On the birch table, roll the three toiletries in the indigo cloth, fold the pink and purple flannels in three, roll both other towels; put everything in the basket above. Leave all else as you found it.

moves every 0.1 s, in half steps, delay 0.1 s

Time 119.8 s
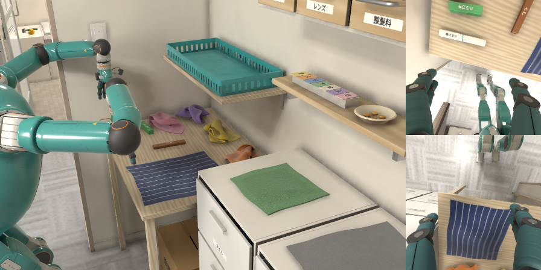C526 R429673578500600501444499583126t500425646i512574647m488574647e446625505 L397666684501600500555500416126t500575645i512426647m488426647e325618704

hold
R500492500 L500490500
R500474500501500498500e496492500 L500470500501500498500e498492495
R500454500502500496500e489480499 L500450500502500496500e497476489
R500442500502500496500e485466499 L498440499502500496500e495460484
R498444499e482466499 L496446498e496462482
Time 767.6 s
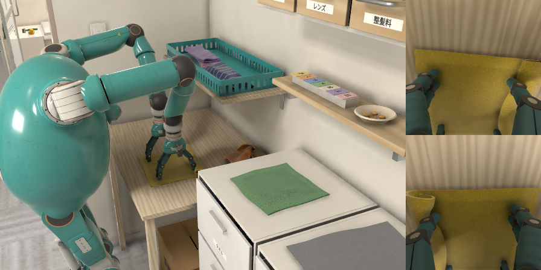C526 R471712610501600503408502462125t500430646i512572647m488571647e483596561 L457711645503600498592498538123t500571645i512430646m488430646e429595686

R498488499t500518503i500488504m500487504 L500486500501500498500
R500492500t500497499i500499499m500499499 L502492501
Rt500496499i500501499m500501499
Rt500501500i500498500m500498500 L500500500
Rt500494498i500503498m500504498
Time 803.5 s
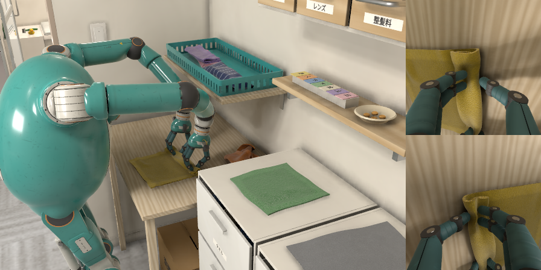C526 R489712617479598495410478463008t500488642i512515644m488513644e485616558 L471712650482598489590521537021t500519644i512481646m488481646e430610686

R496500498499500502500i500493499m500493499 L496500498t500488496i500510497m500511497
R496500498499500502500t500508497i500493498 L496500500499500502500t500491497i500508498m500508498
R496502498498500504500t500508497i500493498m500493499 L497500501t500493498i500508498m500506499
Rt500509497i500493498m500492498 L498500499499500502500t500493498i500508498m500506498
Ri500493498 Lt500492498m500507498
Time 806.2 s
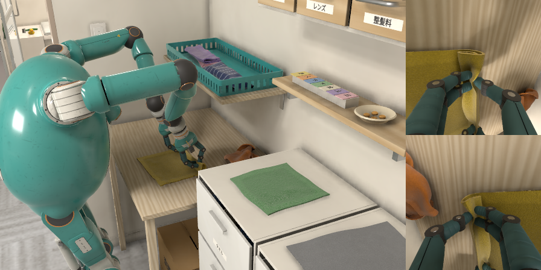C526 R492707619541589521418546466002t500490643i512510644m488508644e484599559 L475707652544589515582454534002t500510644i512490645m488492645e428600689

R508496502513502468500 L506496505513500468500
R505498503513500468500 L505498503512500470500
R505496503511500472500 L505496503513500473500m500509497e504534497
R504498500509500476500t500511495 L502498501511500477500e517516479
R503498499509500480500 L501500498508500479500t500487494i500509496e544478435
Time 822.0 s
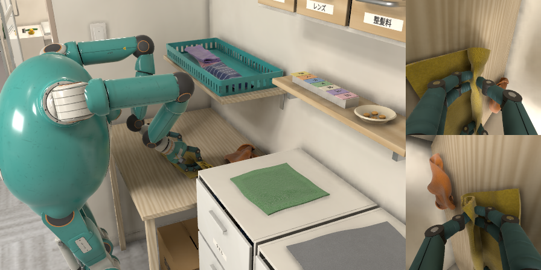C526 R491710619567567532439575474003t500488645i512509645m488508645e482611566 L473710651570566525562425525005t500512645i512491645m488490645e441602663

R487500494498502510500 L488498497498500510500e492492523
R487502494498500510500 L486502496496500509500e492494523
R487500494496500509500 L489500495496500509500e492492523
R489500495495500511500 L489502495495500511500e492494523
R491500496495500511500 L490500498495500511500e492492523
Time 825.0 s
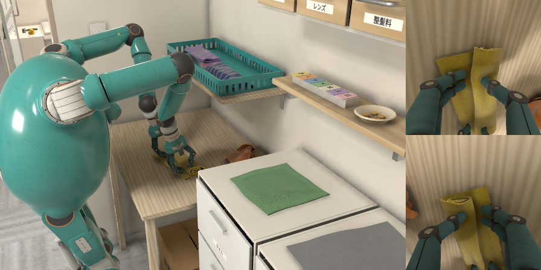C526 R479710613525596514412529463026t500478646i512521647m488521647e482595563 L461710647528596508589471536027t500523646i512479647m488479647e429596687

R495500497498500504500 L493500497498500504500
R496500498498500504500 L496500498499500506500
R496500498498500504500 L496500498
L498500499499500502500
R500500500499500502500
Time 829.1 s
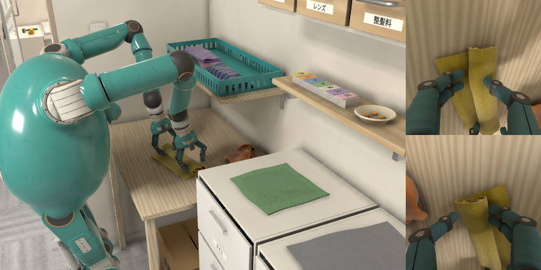C526 R488706617518598511410521463055t500463646i512536647m488536647e482593561 L462707647518598504591482537035t500527646i512475647m488475647e428592686

R511494505492500523500t500502500i500498500m500498500 L516494508493500514500
R516496508492500523500t500508498i500494499m500494499 L521494508493500514500i500499500
R522498510492500521500t500505500i500495500m500495500 L529498509492500516500i500499500m500499500
R524508509490500522500t500504500i500495500m500495500 L533506514492500523500
R520516509491498520500t500502500i500498500m500498500 L528512511491500524500
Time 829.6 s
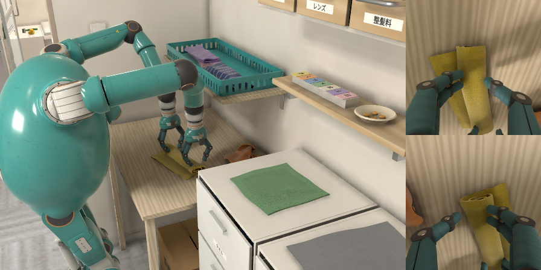C526 R492705619500600504407501462044t500469645i512531646m488531646e485599558 L468706649504600499592496538037t500528646i512474647m488474647e428593687

R513518506495498515500t500509498i500494499m500493499 L514516504491500518500
R505518503496500514500t500502500i500499500m500498500 L504518502493500514500
R502518501495500511500t500506499i500495499m500495499 L502518501494502513500
R502516501495500511500t500496501i500501501m500502501 L502518501494502513500
R502514501495500511500 L502514501494500513500
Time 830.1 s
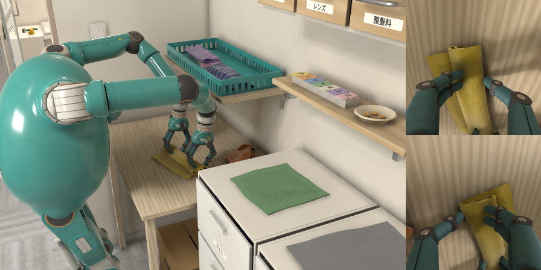C526 R494711620484599497409484462034t500475644i512526646m488526646e484613561 L471711650487599491591516537037t500528646i512474647m488473647e430606687

R502510501498500510500t500501500i500500501m500499500 L500510500497498512500t500498500i500502500m500502500
R498506499498500508500t500509498i500494499m500494499 L498506499498500508500
R496504498497500505500t500515496i500490498m500489497 L496504498497500505500t500496499
R496502498497500505500t500501501i500498501m500498501 L496504500497500505500t500490497i500507498m500508498
R496502498497500505500t500498502i500500501m500500501 L494504499497500505500t500484495i500511497m500512497
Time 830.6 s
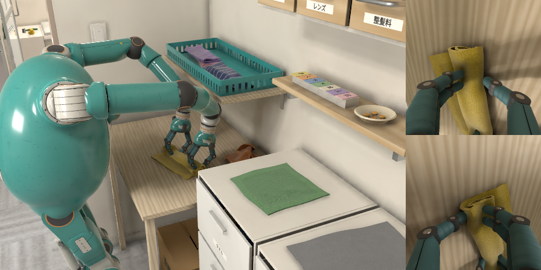C526 R493712619476597494410476463022t500482643i512522645m488521645e483618563 L470711650478597487590525537030t500524645i512477646m488476646e430610686

R496502498497500505500t500502501i500496500m500496500 L494502499497500505500t500484494i500512496m500513496
R496502498t500512496i500490497m500491497 L497502501t500488496i500511497m500511497
R495502497t500515495i500488497m500489497 L497502501501500503500t500492498i500509498m500509498
R496502498500500500500t500512495i500489497m500489497e499492502 L496502500m500508498
R497500496t500508497i500491498 L496502498500500500500t500494499i500508499m500508498
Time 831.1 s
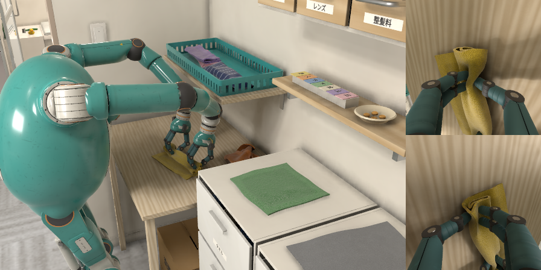C526 R492712619473596493411472463009t500489642i512516644m488516644e483618563 L469711649475596486589529537008t500510641i512485644m488484645e431611686

R497500496t500507498i500492498m500492498 L494502499i500508498m500509498
R496502498498500499500 L494502499499500502500t500493498i500508498
R498500499500500496500i500493498m500493498 L496502500504500497500t500492497i500509497m500509497
R499500497504500486500t500508497i500492498m500492498 L496502500506500487500m500509497
R497500496507500481500 L496500500509500480500e496462505
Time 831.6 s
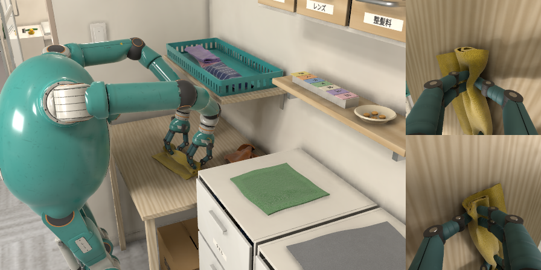C526 R491711619475597493411474463006t500490642i512513645m488513644e483617563 L468711649477596487589527537006t500510642i512487645m488486645e430610686

R497500496508500479500 L496500500510500478500
R499500497507500481500t500509497m500492498 L497500501509500480500m500509497
R501498498508500484500t500510496i500492497 L497500501509500482500
R501498498508502484500 L499498502508500484500
R501498498506500483500i500491497m500491497 L501496503505500485500t500491496
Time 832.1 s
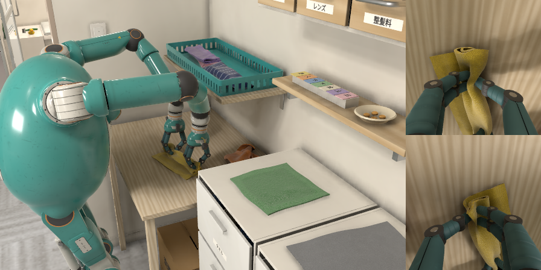C526 R491710619493600501408494462006t500490643i512513645m488512645e485607559 L468710649495600495592506538006t500510643i512487645m488487645e430600686

R501496498506500483500t500510496e497464507 L503496504507500481500
R503494499508500477500 L505496504510500478500
R503494499510500474500t500511495i500491497 L505494504511500477500m500509497e500480496
R503492499510500474500 L509492504510500474500t500490496
R502492501509500476500m500491497e492476507 L511494505510500474500
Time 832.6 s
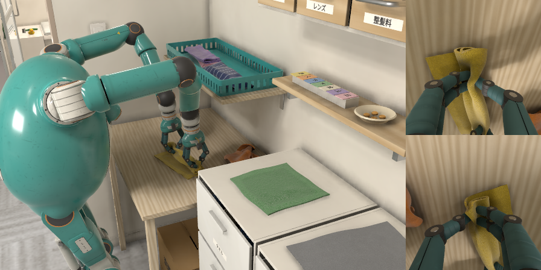C526 R491709619514599509409516462005t500490644i512512645m488512645e483595563 L470709650516599503591484537006t500511643i512488645m488488645e430594685

R502492501509500476500e500492496 L513492506510500474500i500508498
R503494499510500474500e505504489 L514492504510500474500
R504494500512500470500i500491497 L511494505513500473500m500509497
R504492502513500468500t500512495 L513492506513500468500t500489495i500508497
R501494503513500468500 L513494506513500468500i500508497m500509497
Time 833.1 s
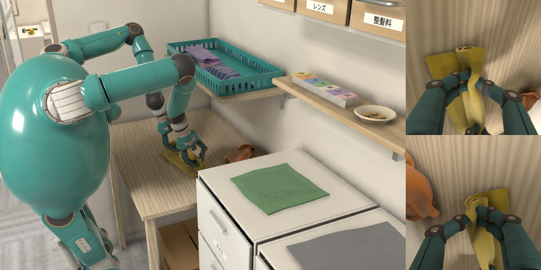C526 R493706619539590519417543465005t500489644i512511645m488511645e483596561 L474706651541590514584457534006t500511643i512489645m488488645e429597687

R501496503513500468500 L511494505513500468500t500488495
R502496501515500469500 L512496503513500468500i500508497
R502496501514500471500t500513494i500491497m500491497 L510496502512500470500m500509497
R500496500510500474500 L505496503510500474500e505532494
R500498500508500477500 L504498502508500477500i500509497e518512475
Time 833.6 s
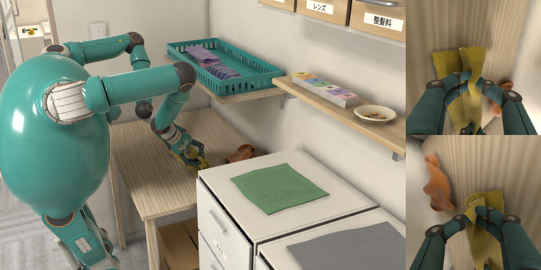C526 R493704619561573529432568472004t500489644i512511645m488510645e483603563 L477704653564573523568432528005t500511644i512489645m488489645e429606689

R500498500507500481500 L502502496507500481500t500487494e543480432
R500500500506500483500 L503502495508500484500m500509497e570446363
R500500500507500481500 L504496502509500480500e565450336
R499502497508500479500 L505496504510498478500e536492387
R497502501507500486500 L503500504507498486500
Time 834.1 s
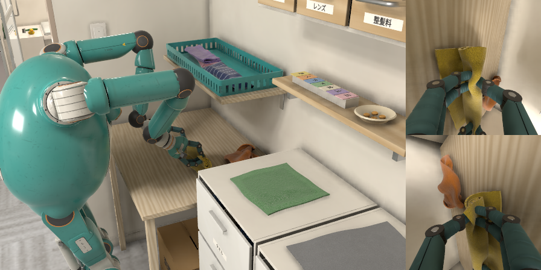C526 R494704619574559534446581478004t500489645i512510645m488510645e482609567 L478704653577558528554418522005t500512644i512490645m488489645e442599659

R499502502503500493500 Lm500509497
R500500500 L500500500
hold
hold
hold
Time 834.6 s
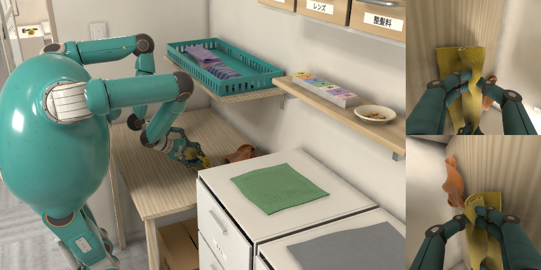C526 R494704619575556535448583479004t500489645i512510645m488509645e481611567 L478704653578556529552417521005t500512644i512490645m488490645e442601659

L499502502
hold
hold
R500506500 L500506500
R500512500 L498512499
R498516499 L498516499
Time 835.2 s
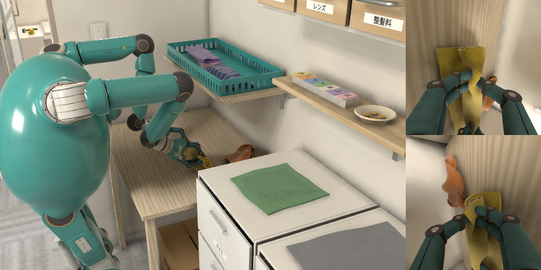C526 R494704619575556535448583479004t500489645i512510645m488509645e481611567 L478704653578556529552417521005t500512644i512490645m488490645e442601659

R496516498 L498516499
R496514498498500504500 L496514498498500504500
R494510499497500505500 L495510497497500505500
R492506498497500505500 L493506497497500505500
R489506495497500507500 L490508498497500507500
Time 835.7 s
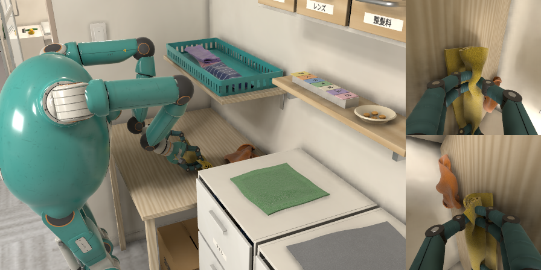C526 R492708619574558534446581478004t500489645i512510645m488510645e481614567 L477708653576558528554419522005t500512644i512490645m488490645e442604660

R489506495498500510500i500491497 L487506498497500507500
R489504495498500510500 L488502497496500509500
R489502495496500509500 L488502497495500511500e497488516
R488500497495500511500 L488502497495500511500e494490522
R488500497495500511500t500514493 L487502494497500512500e493494523
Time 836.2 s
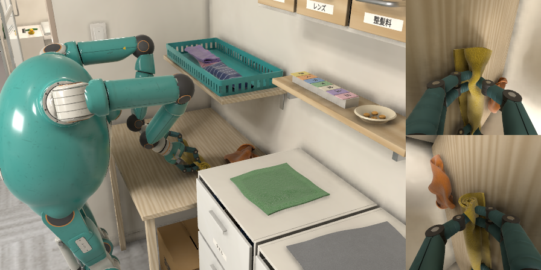C526 R489710618568566532439575475004t500489645i512510645m488510645e482612566 L473710652571566526561425525005t500511644i512490645m488489645e441602663

R491500496498500510500m500491497 L489498495498500510500e492492523
R489502495498500510500 L489502495496500509500e492494523
R489500495495500511500 L490502498496500509500e492492523
R491500496495500511500 L490500498495500511500t500487494i500509496m500510496e492492523
R493500497496500509500 L491500496495502511500e492492521
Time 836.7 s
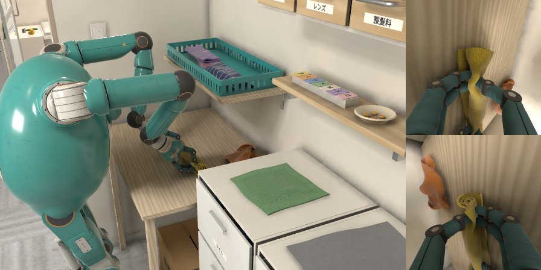C526 R486710616561573529432568472004t500489644i512510645m488510645e483609564 L470710650564573523567432528005t500511644i512490645m488489646e439600669

R495500497496500509500 L495500497495500511500e491492520
R496500498495500511500t500514494 L496500498495500511500e491492520
R498498499497500512500t500513494 L497500501497500512500e491492520
R498500499497500512500m500491497 L497500501497500512500m500510496
R498498499495500511500t500509496i500494498m500494498 L498498499496500509500t500491496i500507497m500507497e490490517
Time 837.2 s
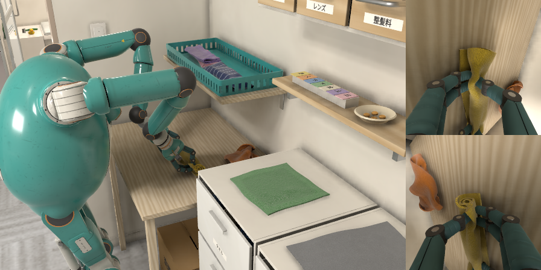C526 R484710616554580526426560469004t500489644i512511646m488510646e484605563 L469710650556580520574440530004t500511644i512489645m488489646e437597674

R498498499495500511500t500501500i500499500m500500499 L498498499495500511500t500499500i500501500m500501500e489494519
R498500499495502511500t500496501i500503501m500503501 L498500499495500511500t500504502i500497501m500497501
R496502498495500511500t500493501i500505501m500505501 L496500498495500511500t500507502i500495501m500496501e491494514
R498498499495500511500t500493501i500505500m500505501 L498498499495500511500t500507501i500495500m500496500e490494517
R498498499497500512500t500493500i500505500m500505500 L498498499495500511500t500507501i500495500m500495500e491494514
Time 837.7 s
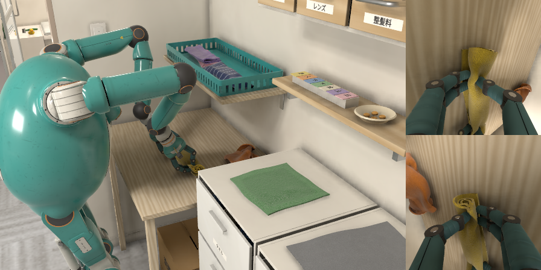C526 R484710615545586522420550467012t500485645i512514647m488514647e484601562 L468710649548586516580449533013t500515646i512485647m488485647e434595679

R495500497498500510500t500494500 L496500498496500509500t500506500m500497500e493496510
R495498497497500507500t500494500i500504500m500503500 L496498498497500507500t500507500i500496500m500496500e493498510
R494500499497500507500t500495500 L493500497498500508500i500498500m500498500e494502513
R492502498497500507500t500498500i500504500m500504500 L491502496498500508500t500506500i500497500m500496500e494504513
R493498497497500505500 L493500497497500507500t500502500e493502510
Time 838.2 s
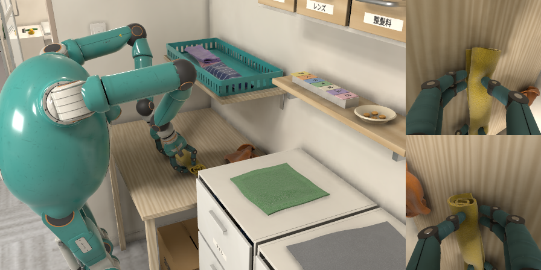C526 R482710615538591519416542465026t500476646i512520647m488519647e484599561 L466710648541590513584457534027t500524646i512480647m488480647e432595682

R493498497499500506500 L493500497497500505500i500497500e493500510
R491502496497500505500 L490502498498500504500t500498500e494506513
R491502496498500504500i500502500m500502500 L490502498498500504500i500498500m500499500e493508514
R490500498499500502500i500501500 L492500498e493510514
R493500497499500502500t500499500i500502500 L493500497499500502500i500499500m500498500e494508513
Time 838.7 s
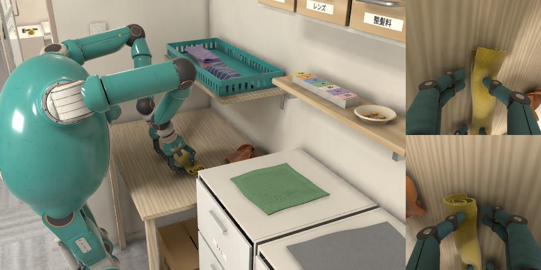C526 R479710614534592518415538465030t500476646i512523647m488523647e484598561 L464710648537592512585462535031t500525646i512477647m488477647e430597685

R495502497499500502500 L493502497e497506507
R496500498499500502500 L496500498499500502500
hold
hold
Lt500500499
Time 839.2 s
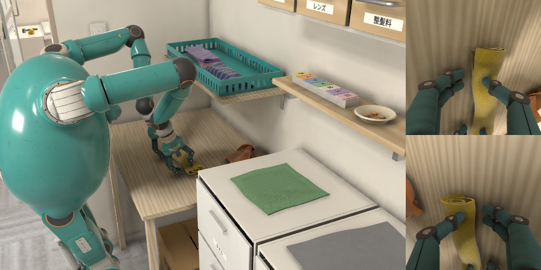C526 R478710613533593517414537464032t500475646i512524647m488524647e484598561 L463710647535593511586463535032t500525645i512476647m488476647e430597686

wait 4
L501498498
hold
hold
hold
R502500501501500498500t500496500i500504500m500505500 L502500501501500498500t500503501i500496500m500497500
R504498502502500496500m500504500 L504498502503500495500t500504501i500495500m500496500
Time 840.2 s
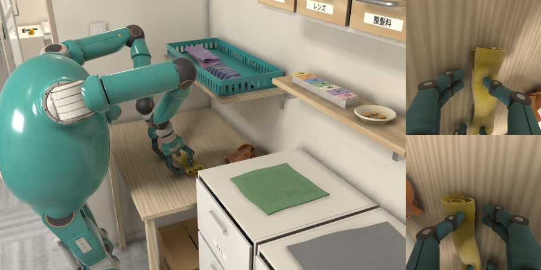C526 R479710613533593518414537465033t500474646i512525647m488524647e484598561 L463710647536593511586463535033t500525645i512476647m488475647e430597686

R505496503502500496500t500492500i500508500m500509500 L505498503503500495500t500506501i500494500m500494500
R507494503503500495500t500497500i500503500m500503500 L507496503503500495500t500503500i500497500m500497500
R512494503503500495500t500491500i500509500m500509500 L509494504503500495500t500506500i500494500m500494500
R512494503502500496500t500497500i500503500m500503500 L510496502503500495500t500503500i500497500m500497500
R511494505502500496500t500489500i500511500m500511500 L510498502503500495500t500508500i500493500m500493500
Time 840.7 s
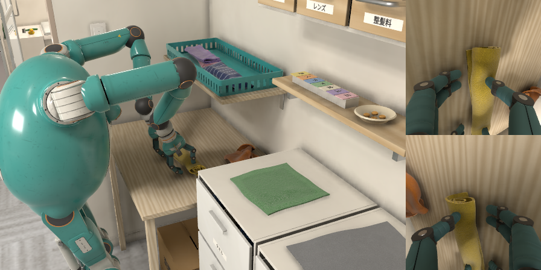C526 R481708614537591519416542465051t500465646i512533647m488533647e484598560 L465708648541590514584457534047t500532646i512469647m488469647e430598686

R511496505502500496500t500497500i500503500m500503500 L509498504503500495500t500503500i500497500m500497500
R512500503499500502500t500490500i500510500m500510500 L508500506500500500500t500507500i500493500m500494500
R512502503497500507500t500497500i500503500m500503500 L509500504497500507500t500503500i500497500m500497500e495496506
R511502505496500509500t500491500i500509500m500509500 L511500505495500511500t500506500i500494500m500494500e496490503
R511502505495500511500t500497500i500504500m500504500 L509502504495500511500t500503500i500497500m500496500e499488497
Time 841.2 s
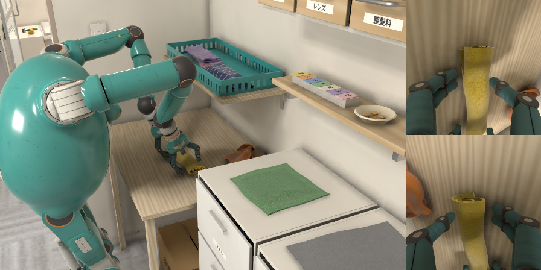C526 R484708615534592518415539465068t500457646i512542647m488542647e484597561 L468708649538592512585460535059t500539646i512463647m488463647e429598687

R511502505495500511500t500492500i500508500m500508500 L510502502495500511500t500505500i500495500m500495500e501492498
R513502506495500511500t500496500i500504500m500504500 L510502502495500511500e500496500
R512506503494500513500t500493500i500507500m500507500 L507506503497500512500t500505500i500495500m500495500e502496496
R510502502497500512500i500504499m500504499 L509502504495500511500i500496500
R507504503497500512500t500494499i500507499m500507499 L507504503495500511500t500504500i500495500m500495500
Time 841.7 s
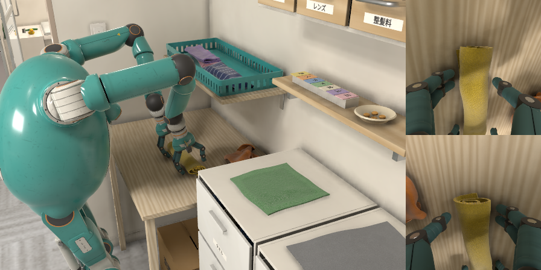C526 R487709617524596514411527463085t500448646i512550647m488550647e483595561 L470709650529595508588470536072t500545646i512457647m488456647e429596686

R505506503495500511500t500497500i500504500m500504500 L504506502496500514500t500502500i500497500m500498500e503502499
R505508503494500513500t500498500i500503500m500503500 L504508502495500515500
R505510503494500517500 L505510503491500518500i500500499
R505510503493500519500i500499500m500499500 L505510503491500518500i500501500
R504512500491500518500t500501500 L504510502493500519500i500500499m500499500
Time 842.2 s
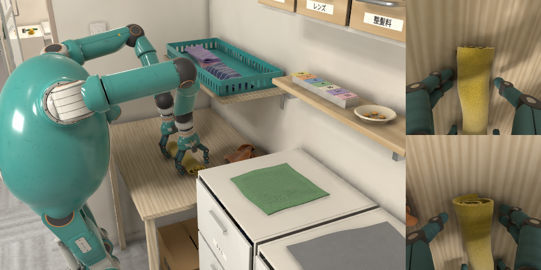C526 R488711617510599508408512462092t500445646i512554647m488554647e484600560 L471711651514599502592486538075t500547646i512454646m488454647e430597685

R502510501493500519500 L502510501492500521500t500495499i500503500m500503499
R502508501494500517500 L504506500491500518500t500499499i500501500m500501499
R502504501496500509500e499514502 L502504501495500511500t500494499i500505500m500504499
R500502500498500504500e497500505 Lt500502500i500499500m500499500
Re499498502 L498500499i500499500
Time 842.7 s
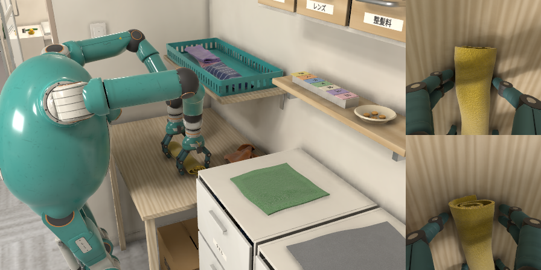C526 R488713617498600503408500462091t500446646i512554647m488554647e485605559 L471713651501600497592500538069t500543645i512457646m488457646e430602686

Rt500503500i500496500m500496500 Lt500501500i500500501m500501500
Ri500497500m500497500 Lt500499500i500501500
Rt500502500
Rt500504500i500497500m500497500
Rt500510500i500492500m500491500
Rt500501500i500498500m500498500
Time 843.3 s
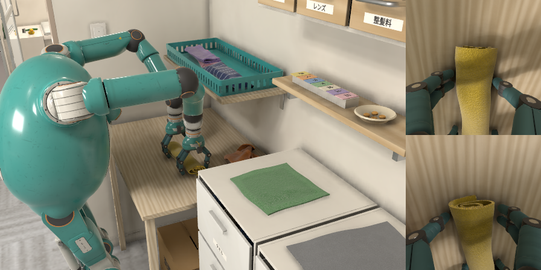C526 R488713617498600503408499462084t500449646i512550647m488550647e485605559 L471713650501600497592500538069t500544645i512457646m488457646e430602686

Rt500505500i500494500m500494500
Rt500496500i500499500m500501500 Lt500495500i500504500m500504500
Rt500500499i500498500m500498500 Lt500496500
Rt500499500i500499500m500498500 Lt500496500i500503500m500503500
Rt500507500i500494500m500493500 Lt500490499i500508499m500508499
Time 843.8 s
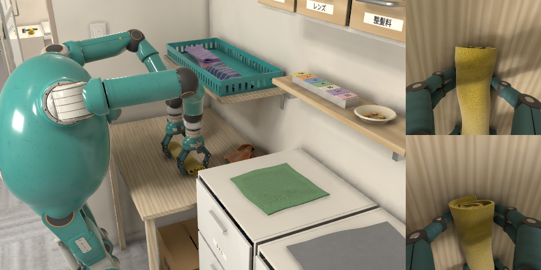C526 R488713617498600503408499462076t500452645i512545647m488545647e485605559 L471713650501600497592500538063t500540645i512460646m488461646e430602686

Rt500502500i500498500m500498500 Lt500496500i500503500m500503500
Rt500508500i500494500m500495500 Lt500492500i500507500m500507500
Rt500501500i500499500m500499500 Lt500502501i500500501m500500501
Rt500504500i500497500m500497500 Lt500500501
R497500501t500504500i500497500m500496500 Lt500495500i500504500m500504500
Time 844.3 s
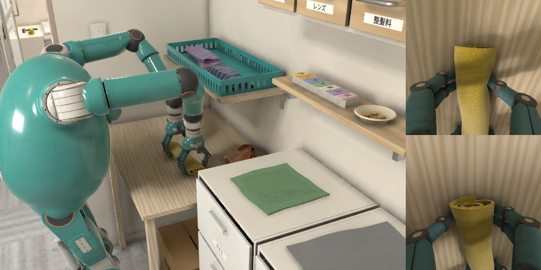C526 R488713617498600503408499462065t500458646i512540647m488540647e485605559 L471713650501600497592500538053t500535646i512465647m488465647e430602686

Rt500510499i500492499m500492499 Lt500490498i500508499m500507499
Rt500517497i500487498m500487498 Lt500492498i500506499m500506499
Rt500516497i500486498m500487498 Li500504499m500504499
Ri500489499m500489499 Lt500500501i500501500m500501500
Rt500505500 Lt500504501i500499500m500499500
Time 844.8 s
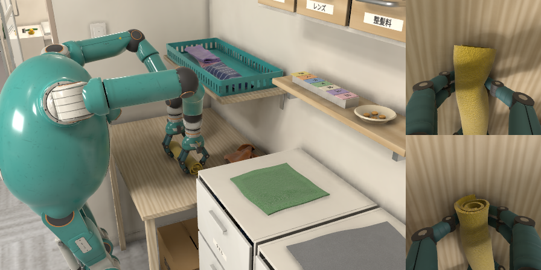C526 R488713617498600503408499462036t500474643i512528645m488528645e485605559 L471713650501600497592500538039t500527644i512471646m488471646e430602686

Rt500501501 Lt500505502i500497501m500498501
Ri500499501m500499501 Lt500505501
Rt500499501
Rt500499501 Lt500499500i500501500
Rt500497501i500502501m500502501 Lt500493498i500504499m500504499
Rt500493501i500506501m500506501 Lt500488497i500508498m500508498
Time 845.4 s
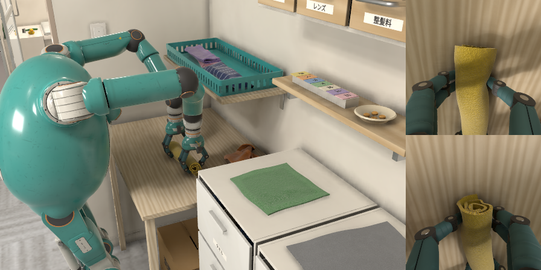C526 R488713617498600503408499462031t500475644i512524646m488524646e485605559 L471713650501600497592500538046t500532646i512469647m488469647e430602686

Rt500491501i500509501m500509501 Lt500485496i500511498m500511498
Rm500508500 Lt500491498i500508499m500508499
Ri500505500 Lt500496500i500504500m500504500
hold
Lt500501502
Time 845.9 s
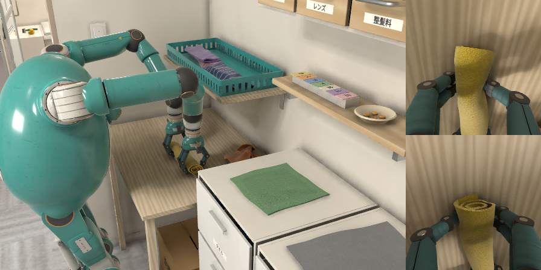C526 R488713617498600503408499462049t500466645i512533647m488533647e485605559 L471713650501600497592500538025t500519643i512478645m488478645e430602686

Ri500499500 Lt500501501
Rt500507499i500494499m500495499 Lt500503501i500499501m500499501
R498500499t500513497i500489498m500490498 Lt500505501i500497501m500497501
Rt500518496i500486497m500486498 Lt500507501i500495501m500495501
Lt500506501
Rt500506499i500494499
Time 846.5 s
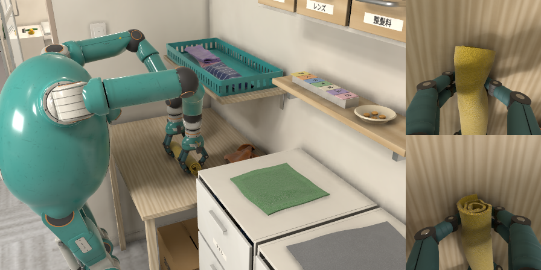C526 R488713617498600503408499462023t500481642i512521645m488522645e485605559 L471713650501600497592500538036t500527645i512474646m488474646e430602686

Ri500497500m500497500 Lt500499500i500501500m500501500
Rt500498502i500500501m500500501 Lt500496499i500503500m500503500
Rt500493502i500504501m500504501 Lt500490497i500507498m500507498
Rt500491503i500507502m500506502 Lt500485495i500511497m500511497
Rt500491502m500506501 Lt500489497i500508498m500508498
Rt500493501 Lt500496500i500504500m500504500
